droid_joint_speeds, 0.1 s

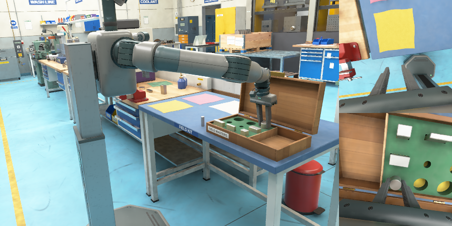R joints 79 45 -95 81 79 -69 30, 711 -344 61, 14 1 -99, -15 99 -1, 37. L joints 100 89 -91 137 -83 96 -123, 361 439 248, 0 0 -100, 15 -99 0, 41. Torso joints 798. Base. Camera -264 -1387 566, 38 88 -30, 91 -41 -5

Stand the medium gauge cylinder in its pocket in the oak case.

[-0.01, -0.01, 0.00, -0.01, -0.01, 0.01, 0.00, 0.63, 0.00, 0.00, 0.00, 0.00, 0.00, 0.00, 0.00, 0.68, 0.000, 0.000, 0.000, 0.00]
